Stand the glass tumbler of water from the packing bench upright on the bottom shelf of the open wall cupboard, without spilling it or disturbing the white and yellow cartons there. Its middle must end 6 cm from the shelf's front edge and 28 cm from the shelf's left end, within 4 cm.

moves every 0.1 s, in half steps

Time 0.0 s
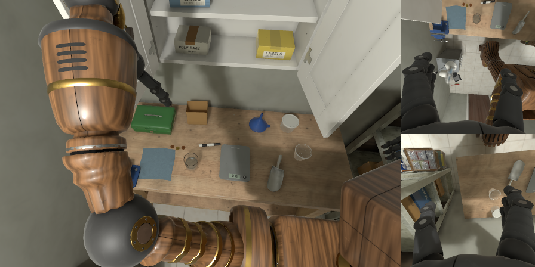C559 R682673332500600500401500511126t500425645i523574647m500574647r477574647e692582253 L460596332500600500599500490126t500576645i523426647m500426647r477426647e472580258

Lt500499500i500501500m500501500r500501500
L504506503502500499500t500491500i500509500m500509500r500509500
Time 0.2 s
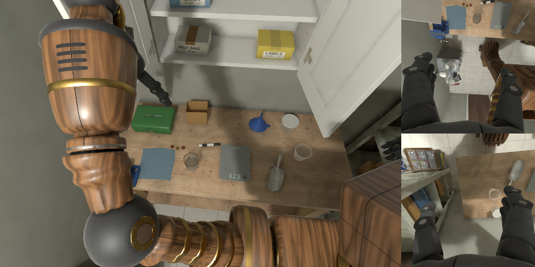C559 R682673332500600500401500511126t500425645i523574647m500574647r477574647e692582253 L460596332500600500599500490126t500575645i523427647m500427647r477427647e472580258

L508516507506502499500t500488500i500512500m500512500r500512500
L514530515510504497500t500490500i500508500m500508500r500508500
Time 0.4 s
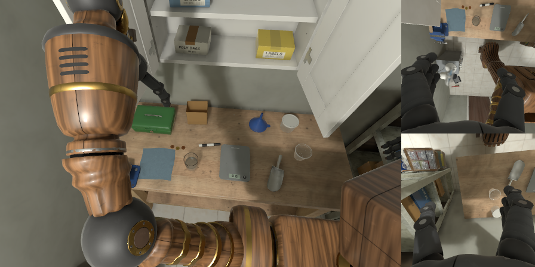C559 R682673332500600500401500511126t500425645i523574647m500574647r477574647e692582253 L461599333500600503599500489113t500566645i523436647m500436647r477436647e471581257

L519544522512506497500t500493502i500502501m500502501r500502501
R499498498 L525560530515508495500t500501500i500502500m500502500r500502500
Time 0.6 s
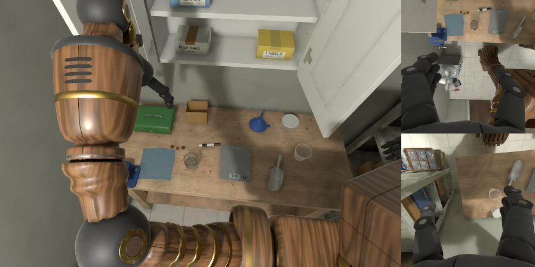C559 R682673332500600500401500511126t500425645i523574647m500574647r477574647e692582253 L463604336502600508599499486110t500564646i523436647m500436647r477436647e469582255

L530574539519510493500t500500499
L533582546520512491500t500499498
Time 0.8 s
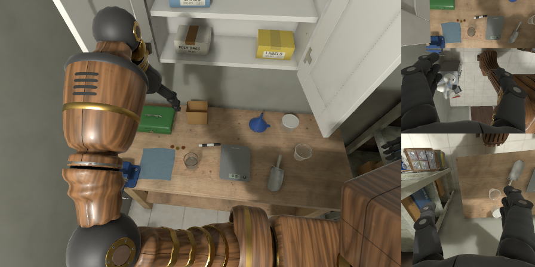C559 R682673332500600500401500511126t500425645i523574647m500574647r477574647e692582253 L467613341505599515598498482108t500564646i523439647m500439647r477439647e465586253

L532588549522512490500t500494500i500502500m500502500r500502500
L531590552520512491500t500482502i500508501m500508501r500508501
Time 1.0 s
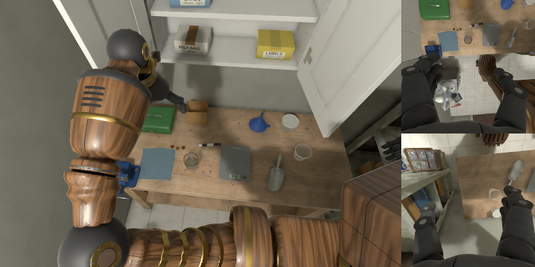C559 R682673332500600500401500511126t500425645i523574647m500574647r477574647e692582253 L471623347510597522597495477104t500561645i523440647m500440647r477440647e459591252

L531590552519512489500t500496501i500502500m500502500r500502500
L531590552519512489500t500490501i500505501m500505501r500505501
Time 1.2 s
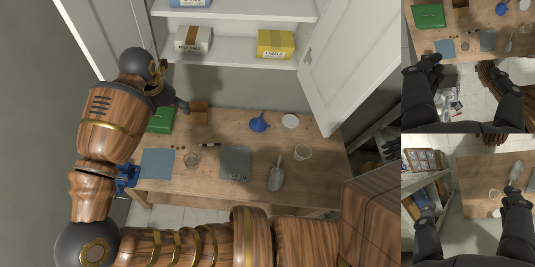C559 R682673332500600500401500511126t500425645i523574647m500574647r477574647e692582253 L474633353515595528596493472094t500555647i523443648m500443648r477443648e453597254

L530588554519512489500t500508498i500496499m500496499r500496499
L529588555519512489500
